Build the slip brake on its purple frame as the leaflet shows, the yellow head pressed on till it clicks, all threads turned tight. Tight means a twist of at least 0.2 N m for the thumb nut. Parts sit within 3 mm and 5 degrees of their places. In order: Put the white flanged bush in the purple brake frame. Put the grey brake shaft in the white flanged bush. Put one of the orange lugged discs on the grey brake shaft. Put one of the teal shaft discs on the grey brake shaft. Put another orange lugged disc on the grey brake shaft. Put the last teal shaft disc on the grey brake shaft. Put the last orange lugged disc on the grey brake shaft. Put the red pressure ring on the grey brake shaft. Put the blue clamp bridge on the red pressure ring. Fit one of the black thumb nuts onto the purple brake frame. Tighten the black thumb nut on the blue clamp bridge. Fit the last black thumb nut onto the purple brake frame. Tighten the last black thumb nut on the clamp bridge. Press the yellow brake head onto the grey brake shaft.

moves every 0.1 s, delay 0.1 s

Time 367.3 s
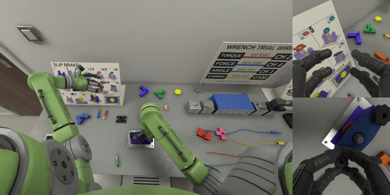C557 R503666298500600500446500584000t519497645i518504645m482504645r482498646e552619240 L433632362557564552568500427032t519524646i518476647m482476647r482524647e438609265 E502557

R501498499501554500500e500504500 Le500499500
R501498499501554500500e501498499
R501498499500553501500e500498499
R501498499500545501500t499504498i500493496m500493496r500507496e500499500
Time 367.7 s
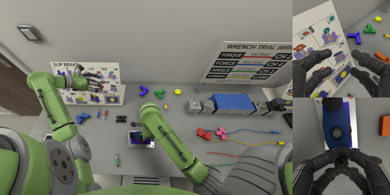C557 R503666298500600500524500597000t519496645i518503645m482504645r482498646e552619240 L433632362557564552568500427032t519524646i518476647m482476647r482524647e438609265 E502557

R501498499500535500500t499495500i500504499m500504499r500495499
R501499499500520500500t499488501i500512501m500512501r500487501e500500500 Le500499500
R501499499500505500500t499487501i500514502m500513502r500487501
R501498498500487500500t500489501i500514502m500512502r500487501
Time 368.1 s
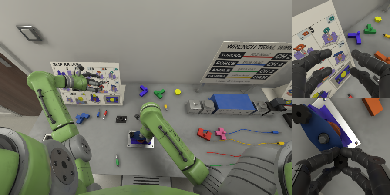C557 R503665298500600500562500579005t518489646i518509645m482510645r482491646e552618240 L433631362557564552568500427032t519524646i518476647m482476647r482524647e438608265 E502557

R500500498500472500500t500496501i500507501m500505501r500492501
R500501499501459500500t500500501i500501500m500501500r500498500
R501500500501450500500t500502500m500499500r500502500
R501499499500447500500i500498500e498512503 Le500499500
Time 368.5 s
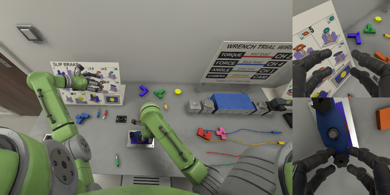C557 R503665298500600501519499598020t518482647i518518647m482518647r482481647e551620240 L433631362557564552568500427032t519524646i518476647m482476647r482524647e438608266 E502557

R500499499500447499500
R500500499500446499500e498504502
R501500499500446500500
R501500499500446500500e500500500
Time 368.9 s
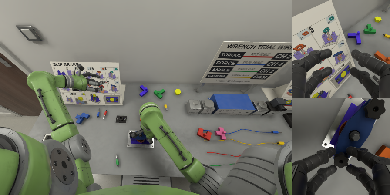C557 R503665298500600500442500582017t518483647i518517647m482517647r482483646e551624241 L433631362557564552568500427032t519524646i518476647m482476647r482524647e438608265 E502557

R501500499500446500500e500497500 Le499504501
R500500499500446500500
R501500499500447500500e500501500
R500499499500446500500e500499500
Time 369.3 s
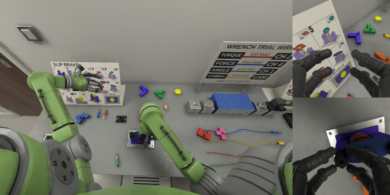C557 R503665298499600500401499515017t518484647i518517647m482517647r482484646e551625241 L433632362557564552568500427032t519524646i518476647m482476647r482524647e438609266 E502557

R501499499501446499500e500499500
R501500499501446499500e500500500
R500499499500446500500e500500500
R500499499500446500500e500500500
